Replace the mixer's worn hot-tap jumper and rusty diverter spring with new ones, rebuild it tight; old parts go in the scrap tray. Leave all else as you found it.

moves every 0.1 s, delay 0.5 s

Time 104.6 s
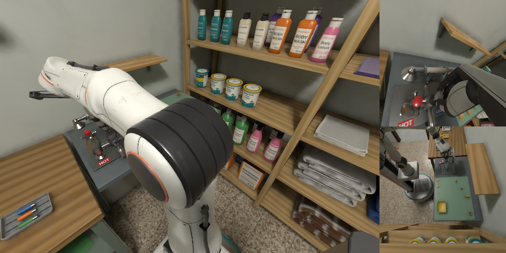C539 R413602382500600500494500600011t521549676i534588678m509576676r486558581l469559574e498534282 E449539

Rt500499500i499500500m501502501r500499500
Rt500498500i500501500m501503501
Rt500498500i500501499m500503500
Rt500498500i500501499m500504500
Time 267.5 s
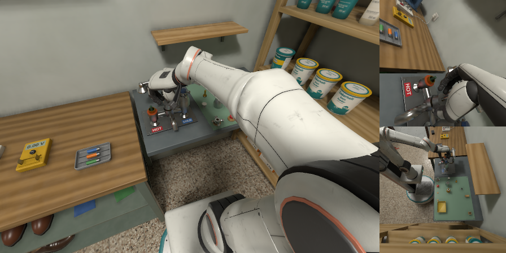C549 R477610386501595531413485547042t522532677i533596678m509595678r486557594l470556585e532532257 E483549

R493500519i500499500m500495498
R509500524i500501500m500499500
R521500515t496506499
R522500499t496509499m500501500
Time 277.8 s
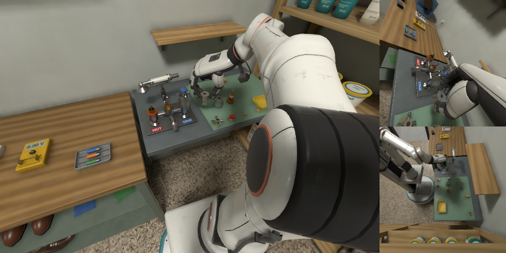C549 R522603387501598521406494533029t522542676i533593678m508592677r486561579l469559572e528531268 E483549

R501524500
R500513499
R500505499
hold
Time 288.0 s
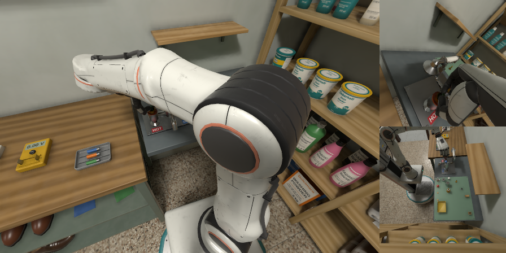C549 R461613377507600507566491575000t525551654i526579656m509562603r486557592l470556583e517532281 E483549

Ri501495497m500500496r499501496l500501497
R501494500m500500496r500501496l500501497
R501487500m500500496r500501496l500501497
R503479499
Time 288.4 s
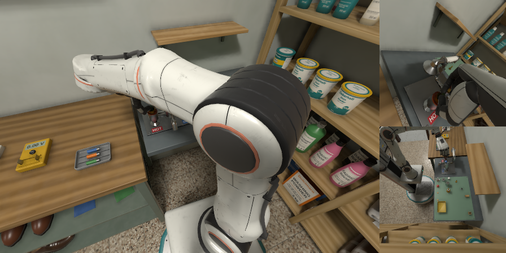C549 R461613377507600507566491575000t525552654i526579657m509562597r486557586l471557578e517532281 E483549

R507474498m500501497r499502498l500501498
R519475498500499500500
R535479497500497500500
R548486496500497500500m500501500r500502499
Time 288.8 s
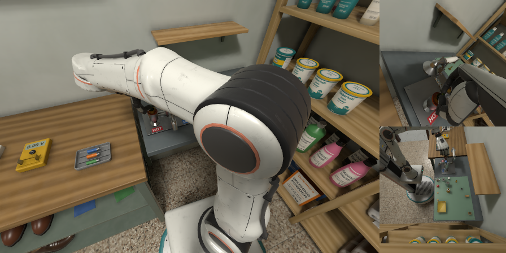C549 R461611377507600507566491575000t524552654i526578656m509562592r486558582l470558574e518532280 E483549

R555490497500496500500
R556496499500496500500
R557499502500496499500
R557501504500496499500
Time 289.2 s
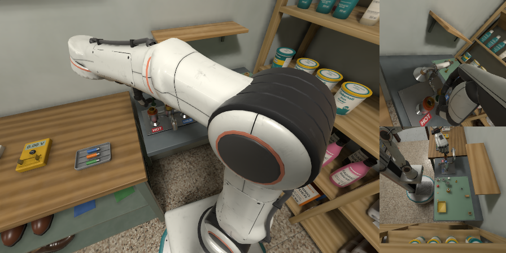C549 R469601376506600507564491576000t524552654i526578656m509563589r486560580l469559572e525531275 E483549

R556502505501497499500
R556504507501497499500
R556505509501496499500
R555506511501496499500
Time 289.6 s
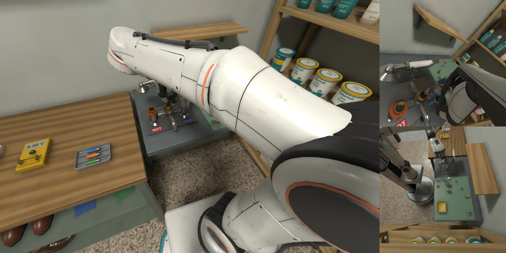C549 R493599376505600507559492580000t524552654i526578656m509564589r486561579l469559572e537532260 E483549

R555507513501497499500
R554508515501497499500
R553508516501496499500
R553509518501496499500
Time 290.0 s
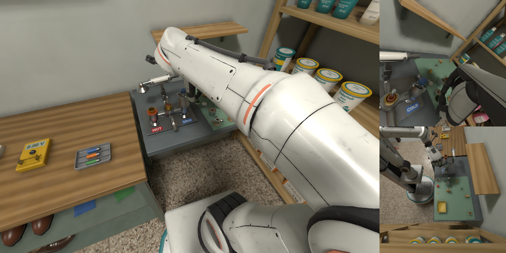C549 R517600378504600507554492584000t524552654i526578656m509564589r486561579l469559572e538534248 E483549

R553510520501497499500
R551511521501497499500
R551511523502496499500
R550512524502496499500
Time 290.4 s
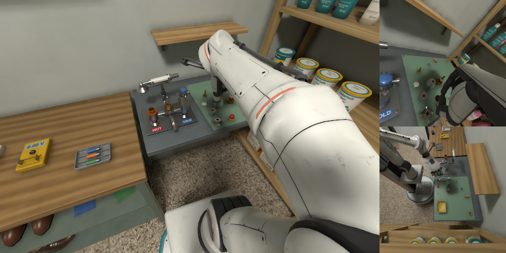C549 R540604384504600507549492587000t524552654i526578656m509564589r486561579l469559572e530534246 E483549

R549513526501497499500
R547514528501497499500
R547515530501497499500
R544517531501497499500
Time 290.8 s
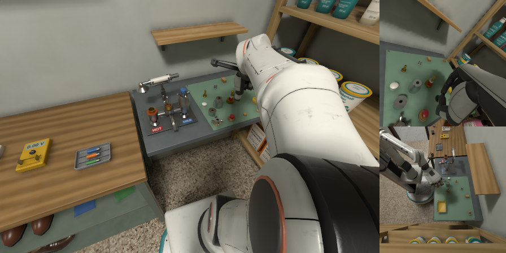C549 R562608393503600507543492590000t524552654i526578656m509564589r486561579l469559572e525532258 E483549

R539518530502497499500
R531517525502497499500
R520515517
R508510509
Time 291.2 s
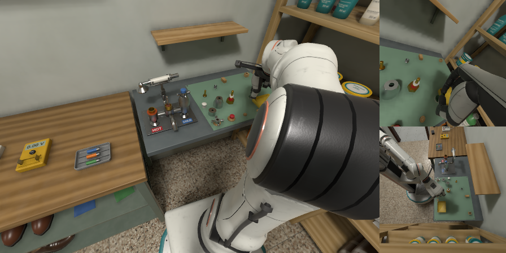C549 R583614405503600507537492592000t524552654i526578656m509564589r486561579l469559572e531531276 E483549

R502504503501500499500
hold
hold
hold
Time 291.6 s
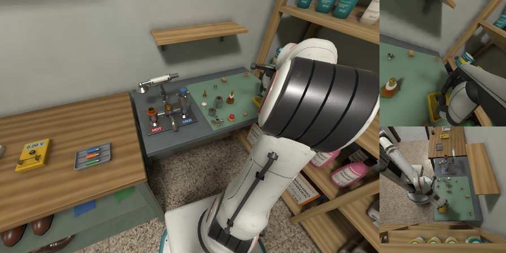C549 R596621415502600508533492594000t524552654i526578656m509564589r486561579l469559572e539534290 E483549

hold
hold
R498500499
hold
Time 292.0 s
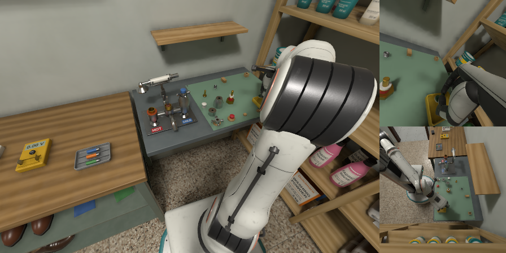C549 R597622416503600508533491594000t524552654i526578656m509564589r486561579l469559572e540534291 E483549

hold
R499500499t502505498
R499504499
R499509498
R500514498
R500515499
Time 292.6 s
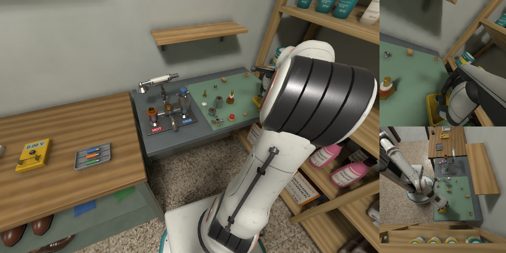C549 R597622416503600509533491594000t524552654i526578656m509564589r486561579l469559572e540534291 E483549

R499512499
R499508499
hold
hold
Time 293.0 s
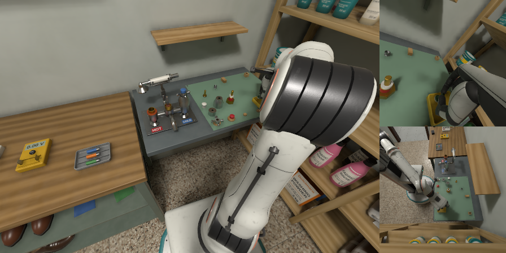C549 R596625416503600508533491594000t526552654i526578656m509564589r486561579l469559572e540534292 E483549

hold
hold
R500500499t500504499i500496499
Rt500501500i500499500
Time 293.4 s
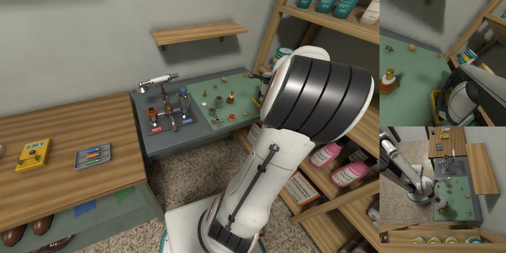C549 R596630416503600509533491594000t526552654i526578656m509564589r486561579l469559572e541534293 E483549

Rt500499500i500501500
R499499499t500499500
Rt500498499i500502499
Rt500497500i500502500
Rt500494500i499507500m500499502r500499502l500499502
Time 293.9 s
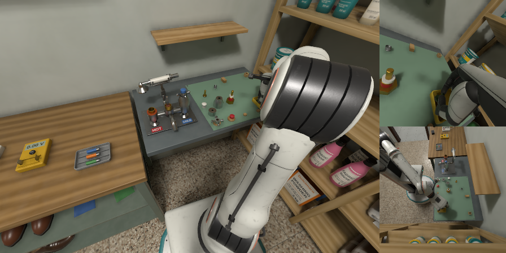C549 R596630416503600509533491594000t525552654i526579657m509564589r486561579l469559572e541534293 E483549

Ri499507500m500499508
Rt499498500m500499508r500497508l501497507
R500498500m500500509r500498506l501498505
R500492500m500500508r500496506l501497505
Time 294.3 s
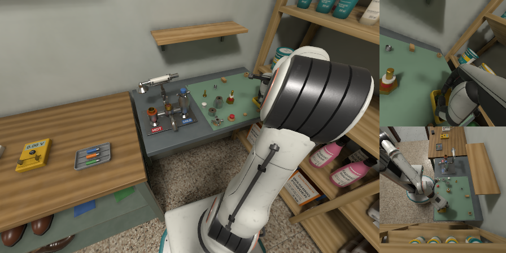C549 R596630415503600509533491594002t525549654i526581656m509564589r486561579l469559572e541534292 E483549

R499485499m500498505r500498505l501498504
R494480500m499500503
R486479502500499500500m499500502r500500503l501500502
R471479505500497500500r500501502l501501502
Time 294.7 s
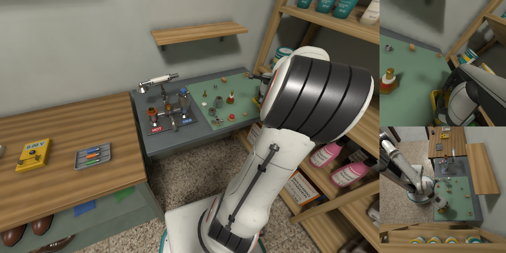C549 R596630416503600509533491594009t525545654i525588656m509562598r486558586l469556578e541534293 E483549

R458482508500495500500r500501502
R451486509500494500500r500501502l500501502
R449490509500494500500
R448491510500495501500
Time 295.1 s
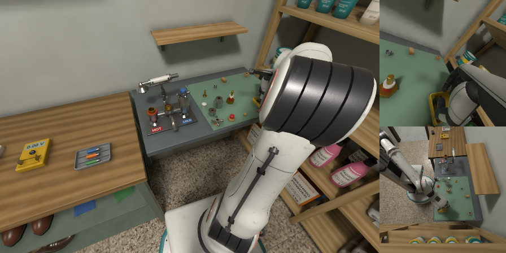C549 R594623416503600509533491594008t524546654i525588656m509562604r486556591l470554582e539533290 E483549

R448493510500495501500
R448495510500494501500
R447496510500494501500
R447498510501494501500
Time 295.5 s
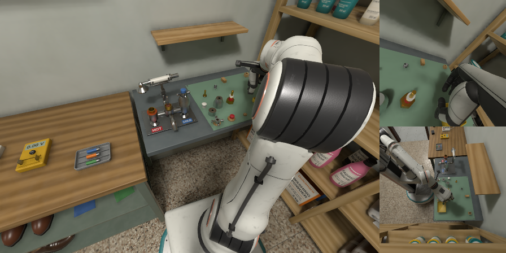C549 R574617420503600509525490596008t524546654i525589656m508561605r486557594l470555584e534532287 E483549

R448501509501494501500
R451504509500494501500
R456507508500495501500
R469510505500497501500
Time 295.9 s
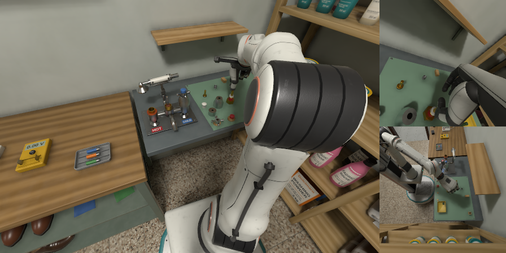C549 R551614425502600509518491598008t524546654i525589656m508561605r486557594l470555585e532532287 E483549

R483510502501498501500
R493506501
R499501500
R501499499500500501500
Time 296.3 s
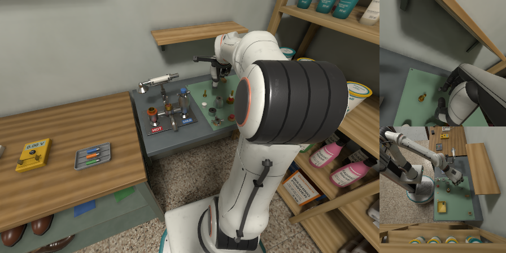C549 R530616429502600509510491599008t524546654i525589656m508561605r486557594l470555585e529533290 E483549

hold
hold
hold
hold
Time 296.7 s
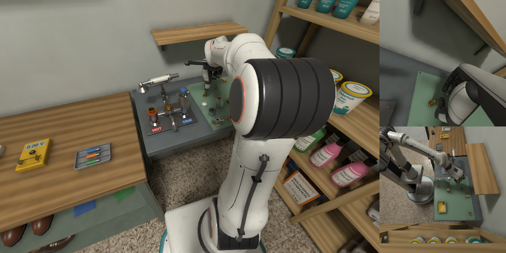C549 R525619431501600510508490599008t524546654i525589656m508561605r486557594l470555585e529533291 E483549

hold
hold
R501499499
hold
R501499499
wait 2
R500506499
R500514499
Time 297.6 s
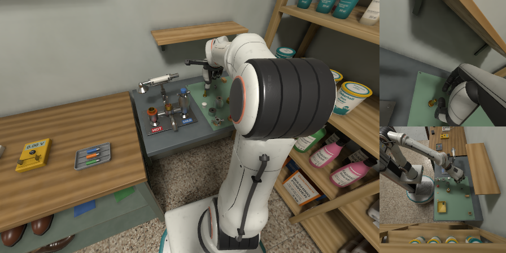C549 R525619430501600510508490599008t524546654i525589656m508561605r486557594l470555585e529533291 E483549

R500522499
R500525499
R500520499
R500511499
R500504499
hold
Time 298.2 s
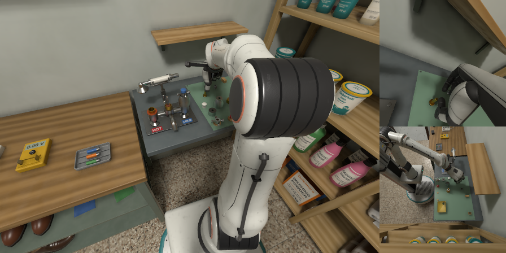C549 R525623430501600509508491599008t524546654i525589656m508561605r486557594l470555585e529533293 E483549

hold
Rt500502500i500498500
Rt500504500i500495500
hold
